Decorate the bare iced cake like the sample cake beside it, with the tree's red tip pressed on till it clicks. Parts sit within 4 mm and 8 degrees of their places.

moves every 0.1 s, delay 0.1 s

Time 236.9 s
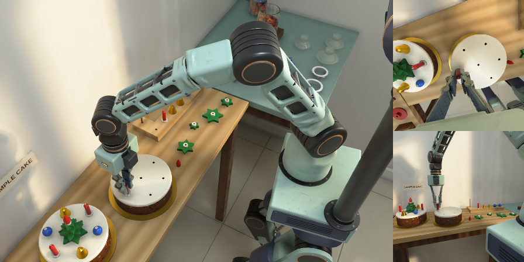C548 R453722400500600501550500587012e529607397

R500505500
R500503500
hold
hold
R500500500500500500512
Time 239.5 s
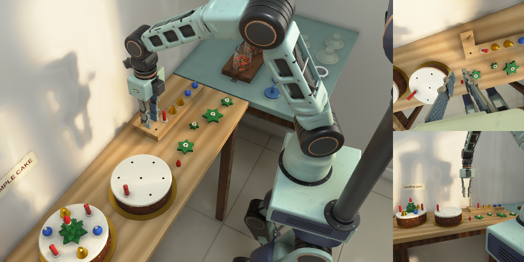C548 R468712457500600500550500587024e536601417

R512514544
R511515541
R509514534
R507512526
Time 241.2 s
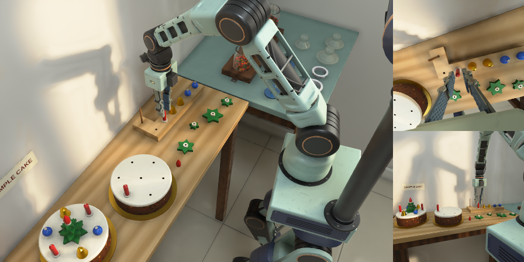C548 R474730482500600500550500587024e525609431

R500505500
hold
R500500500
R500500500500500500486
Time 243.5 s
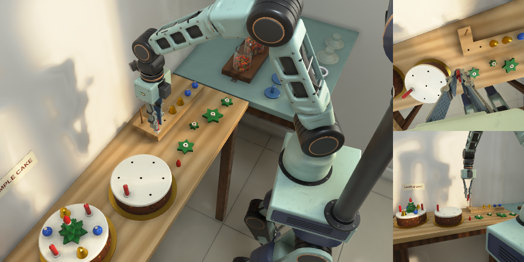C548 R471713450500600501550500587012e539598415

R496506461
R497507469
R498508481
R499507491
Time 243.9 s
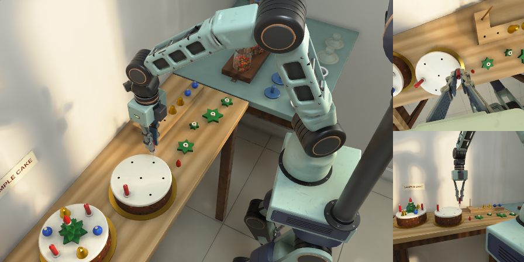C548 R469715432500600501550499587012e541598410

R500505496
R500502498
hold
hold
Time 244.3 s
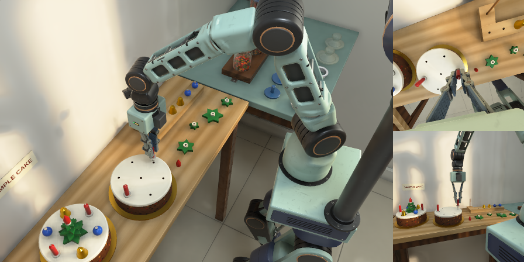C548 R469717430500600500550500587012e540598409

hold
R501500499
R502501498
R502503498
R501505500
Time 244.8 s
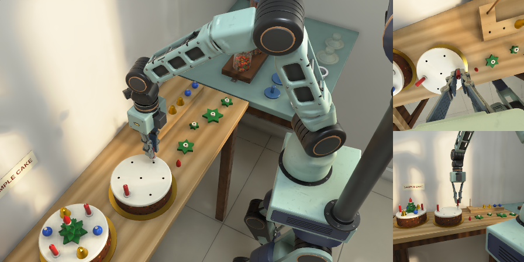C548 R469717429500600500550500587012e540598409

R500506500
R500506500
R500505500
R500505500
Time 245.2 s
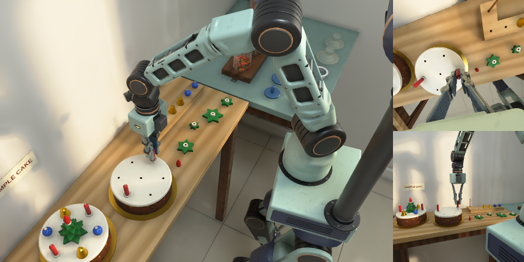C548 R470720429500600500550500587012e539599409

R500506500
R500506500
R500506500
R500505500
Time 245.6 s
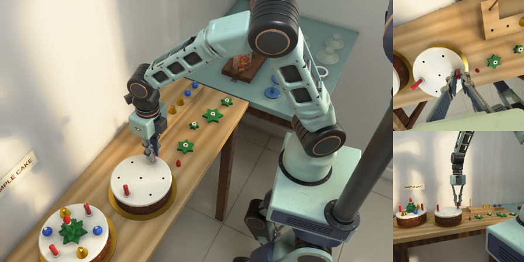C548 R470722429500600500550500587012e538600409

R500503500
hold
hold
R500500500500500500512
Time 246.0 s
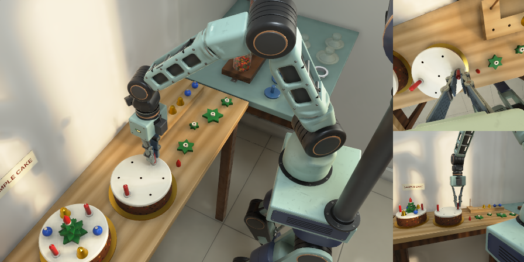C548 R470724429500600500550500587012e537600409

hold
hold
hold
hold
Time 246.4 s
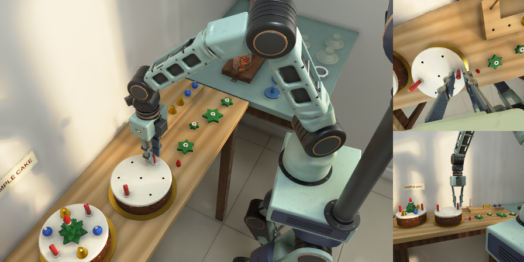C548 R470724429500600500550500587024e537600409

hold
R500490500
R500478500
R501464503
R502457509500500500508
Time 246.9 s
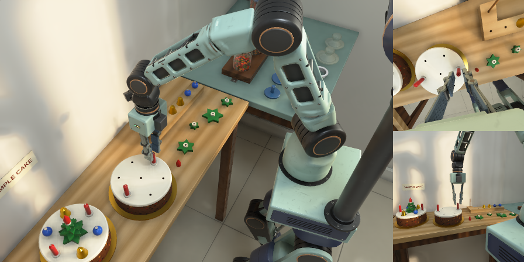C548 R470717429500600500550500587024e539599409

R504469526
R508489544
R509504554
R509511553
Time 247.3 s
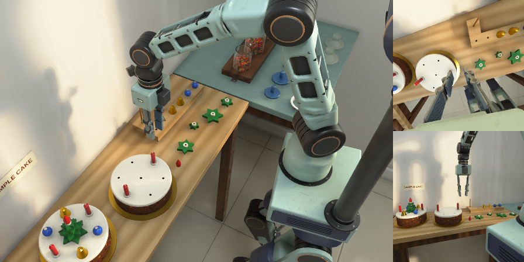C548 R472707443500600500550500587032e545596413

R510515553
R510517552e482509515
R509518552e480511516
R508520550
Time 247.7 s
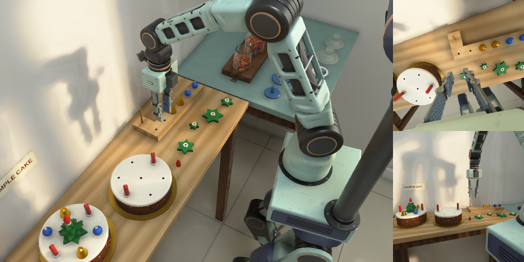C548 R476713466500600499550501587032e539599420

R509522549
R509521545
R507519536
R505517527
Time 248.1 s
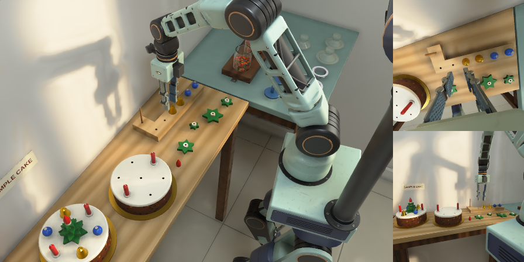C548 R480723486500600499550500587032e530605430

R503514518
R502510510
R500505504
R499502501
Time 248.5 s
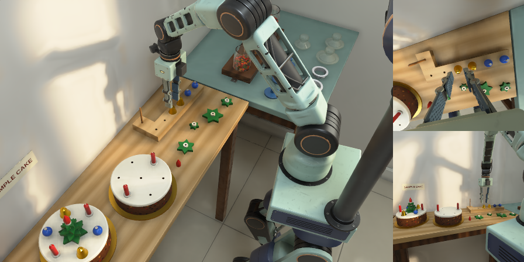C548 R481728493500600500550500587032e527609436

hold
hold
hold
R500508499
R500516498
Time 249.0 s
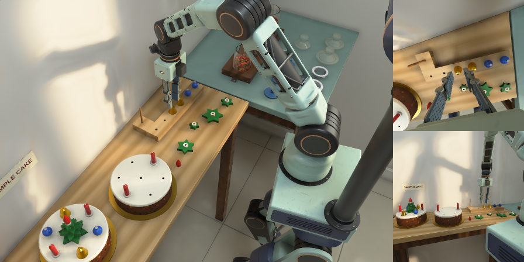C548 R481728493500600500550500587032e526609436

R500518499
R501513500
R501507500
R500502500
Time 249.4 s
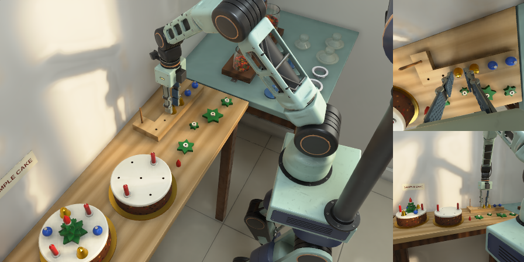C548 R481735493500600500550500587032e524612437

R500501500
R500501500500500500485
hold
hold
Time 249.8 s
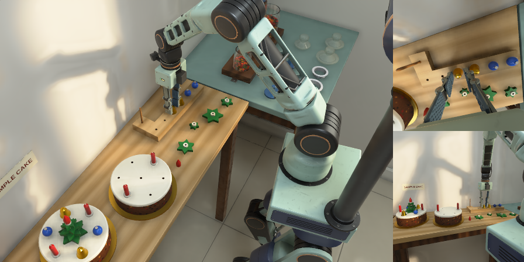C548 R481736493500600500550500587032e524612437

hold
hold
hold
R500490500500500500497
R500478499500500500497
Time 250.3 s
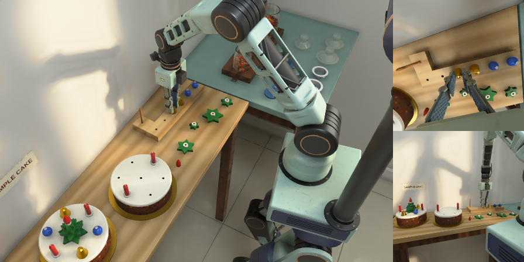C548 R481736493500600500550500587020e524612437

R500465497500500500497
R499457492
R497458480
R496464467
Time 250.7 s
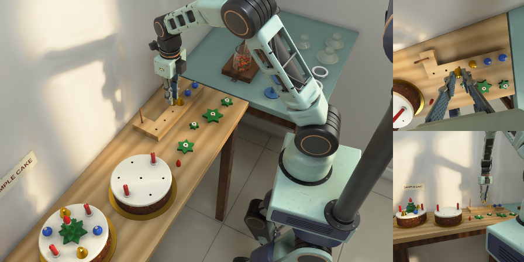C548 R481722491500600500550500587020e530606433

R494472456
R494479451
R493485449
R494489449
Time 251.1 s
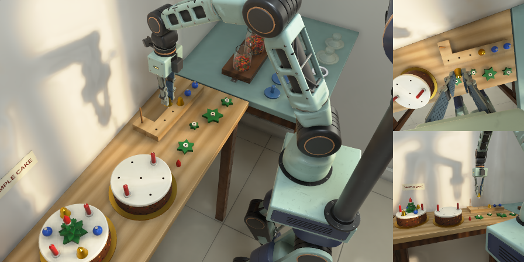C548 R479709473500600500550500587020e540599423

R494492448
R494495448
R493498448
R493500448e506498485
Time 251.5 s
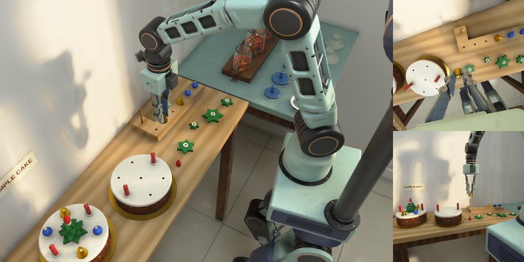C548 R476705451500600501550500587020e547595416

R493502447e503500484
R493505447
R493508448
R494511450
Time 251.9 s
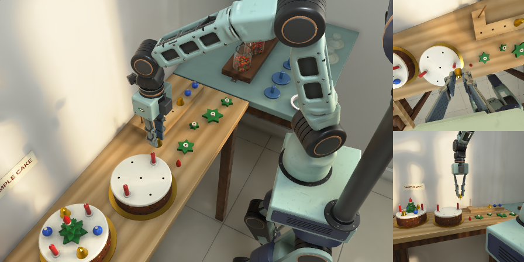C548 R473706428500600501550500587020e549595410

R495515452
R495518457
R496521467
R497521479
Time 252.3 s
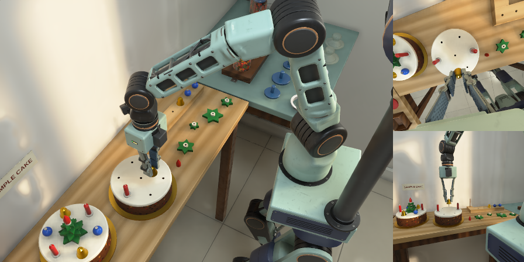C548 R471712407500600501550499587020e546596404

R499517488
R500511495
R500506499
R500503500
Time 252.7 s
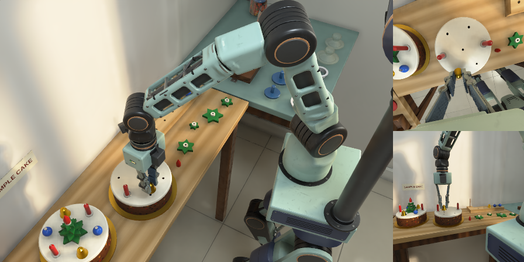C548 R470720400500600501550500587020e542599401

hold
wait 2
R499501501
R497501501
R497502501
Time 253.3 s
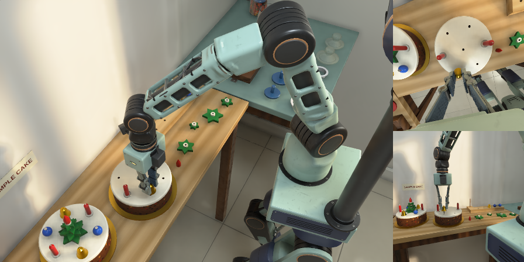C548 R470720400500600500550500587020e542599401

R499504500
R500506500
R500506500
R500506500
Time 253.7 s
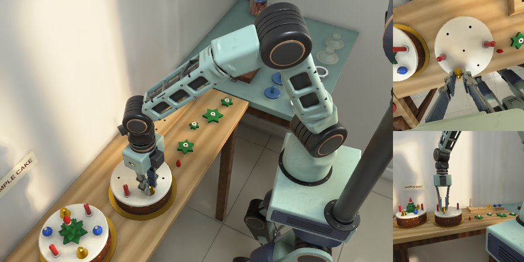C548 R469722401500600500550500587020e540600400

R500506500
R500505500
R500505500
R500506499
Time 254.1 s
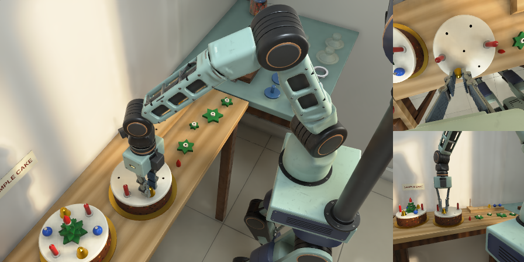C548 R469725401500600500550500587020e539600400

R500505499
hold
hold
R500501500500500500511
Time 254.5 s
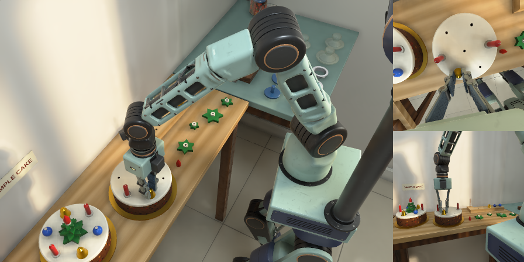C548 R469726401500600500550500587020e538601400

hold
hold
hold
hold
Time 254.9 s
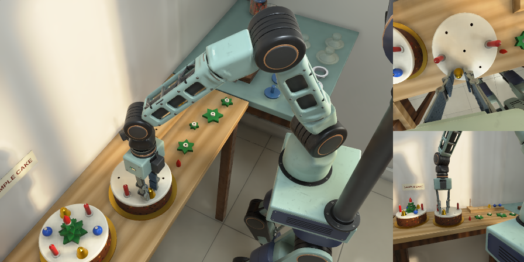C548 R469727401500600500550500587031e538601400

hold
R500489500
R500478501
R501466505
R502461512
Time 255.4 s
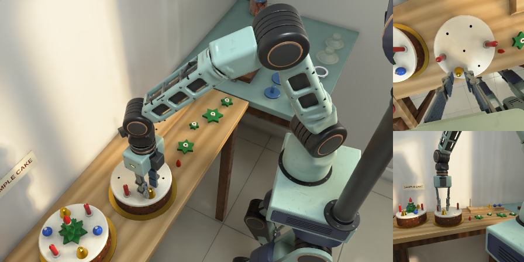C548 R469722401499600500550500587031e540599401

R505472529
R508489546
R509501553
R509504556
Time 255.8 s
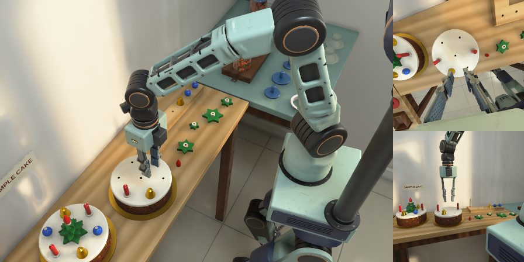C548 R471711412500600500550500587031e547596406

R510505554
R510506553
R510507553
R509508553
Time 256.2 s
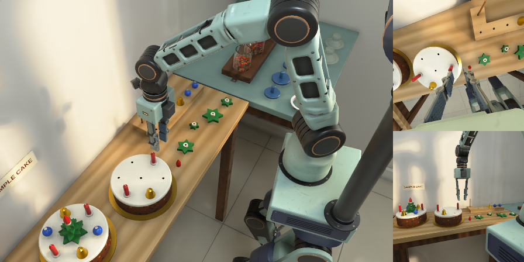C548 R475713436500600499550501587031e546596413

R509509553e487506512
R509509553
R510509552
R510510553
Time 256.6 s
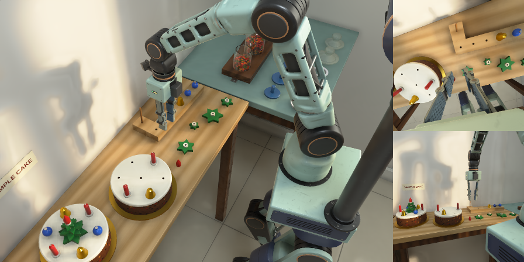C548 R479716460500600499550501587031e541598419

R510511554
R509512553
R509512550
R509513548
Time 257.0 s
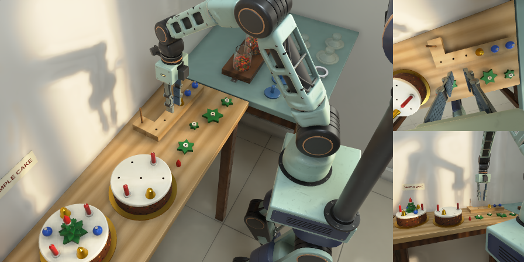C548 R483721483500600499550501587031e534603429

R507512540
R506511531
R504509519
R502507510
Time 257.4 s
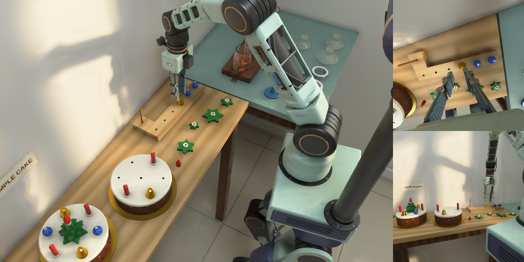C548 R487726501500600499550501587031e529609440

R500504505
hold
hold
hold
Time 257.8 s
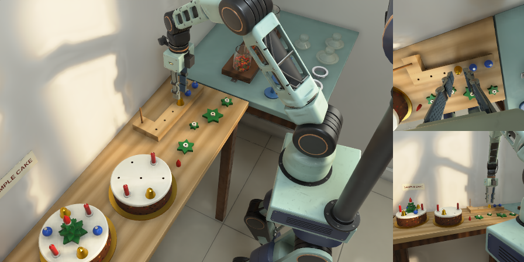C548 R487728504500600500550500587031e528610442

hold
R501509499
R501516498
R501517499
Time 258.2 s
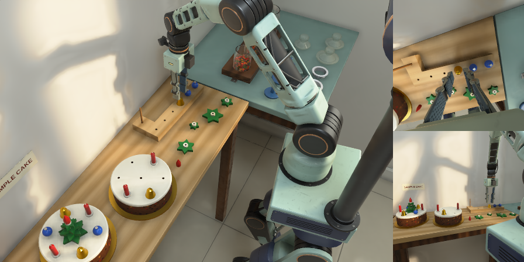C548 R487730504500600500550500587031e528611442

R501512500
R501507500
R500503500
hold
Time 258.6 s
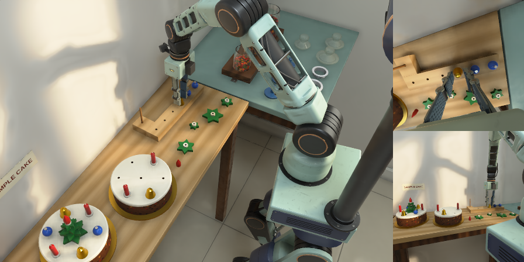C548 R488735503500600500550500587031e526613444

hold
R500500500500500500486
hold
hold
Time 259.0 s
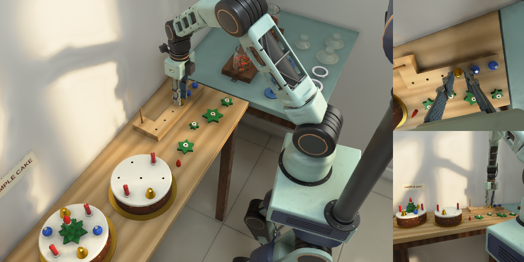C548 R488735503500600500550500587025e526613444

hold
hold
hold
R500490500
R499478499
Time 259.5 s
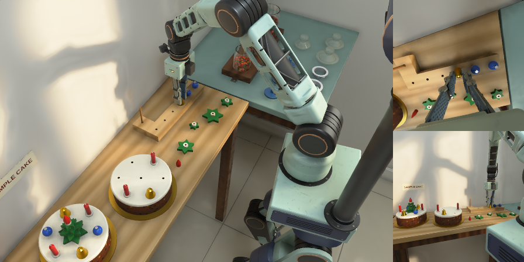C548 R488735503500600500550500587020e526613444

R498464496
R495458490e512484481
R488467475
R480481459
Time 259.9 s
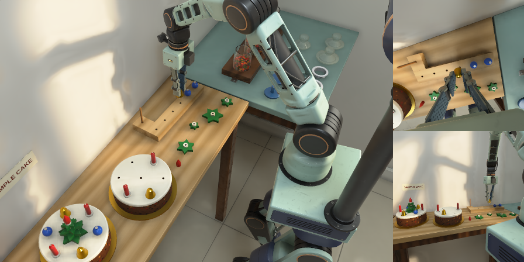C548 R487722501500600500550500587020e530607439

R477491452
R476495450
R476497450
R477498450
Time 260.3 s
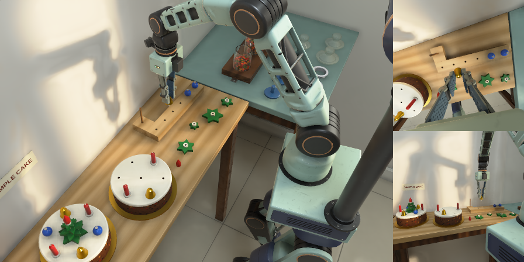C548 R477716482500600500550500587020e533603428

R476499450
R476500451
R476501450
R477502452
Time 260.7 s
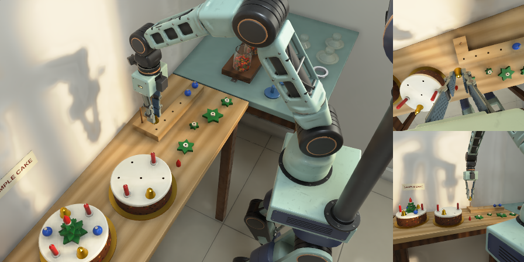C548 R467715460500600500550500587020e533602419

R477504453
R478505454e490507481
R482506461e491507483
R487507470e492506488
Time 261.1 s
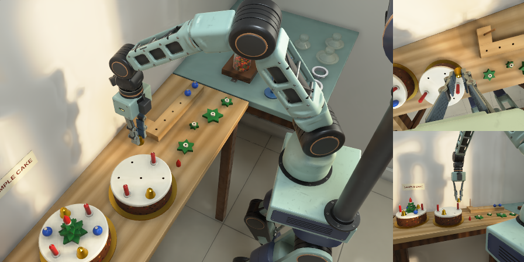C548 R457717439500600501550499587020e529604411

R491506480
R495506490
R498504496
R499502499
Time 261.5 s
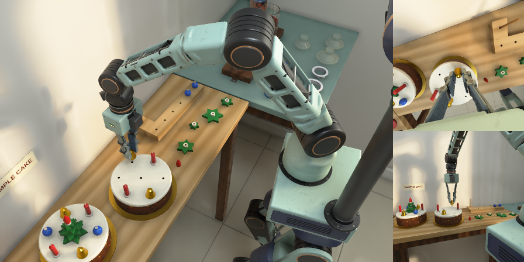C548 R453720429500600501550499587020e527606407

hold
R500500500
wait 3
R501501500
R501503500
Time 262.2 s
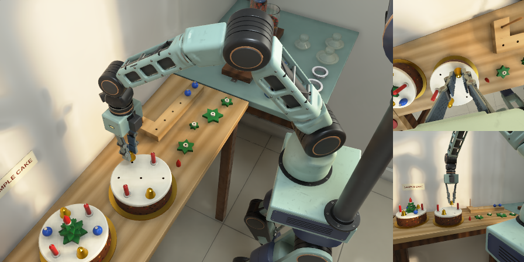C548 R453720429500600500550500587020e527607407

R500504500
R500505501
R500506501
R500506500
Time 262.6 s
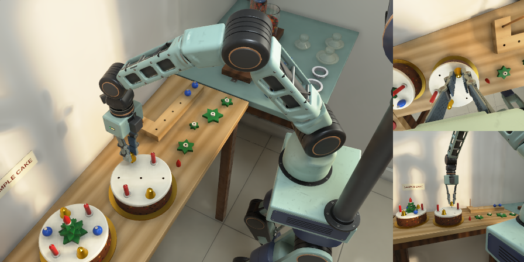C548 R453722429500600500550500587020e526607407

R500506500
R500505500
R500505500
R500505499
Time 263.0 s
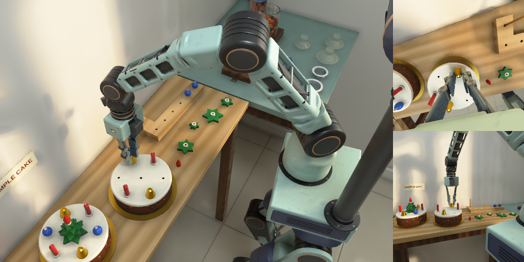C548 R453725429500600500550500587020e525608407

R500505499
R500503500
hold
hold
hold
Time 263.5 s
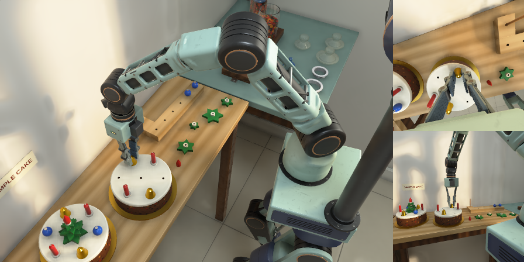C548 R453726429500600500550500587020e524608407

R500501500500500500511
hold
hold
hold
hold
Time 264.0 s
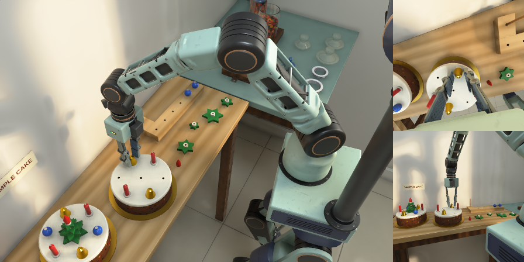C548 R453726429500600500550500587031e524608407

hold
R500489500
R500477501500500500506
R502465505
R505461512
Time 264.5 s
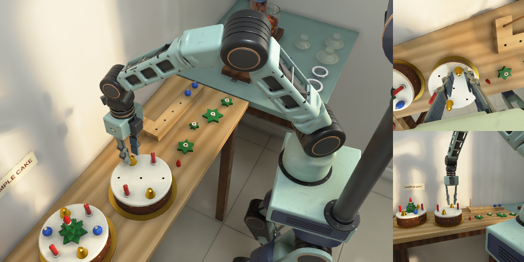C548 R453722429500600500550500587031e526607407

R513474527
R521491542
R525502551
R525505552
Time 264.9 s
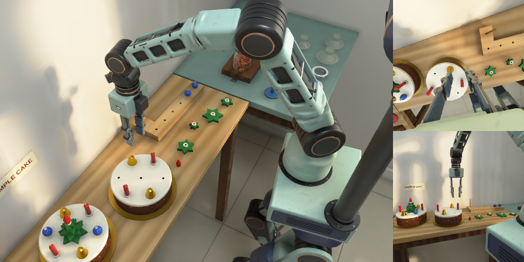C548 R458711440500600500550500587037e533602412

R524507550
R524508549
R524510549
R524510549e496504517
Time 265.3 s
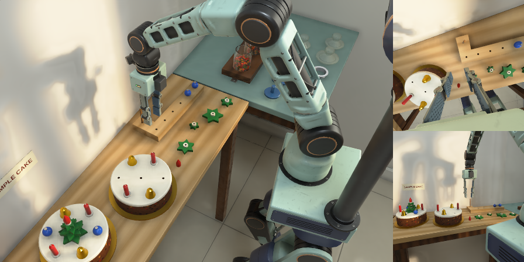C548 R469713462500600499550501587037e534601421

R524511549e495506517
R524511549
R524512550
R523512548
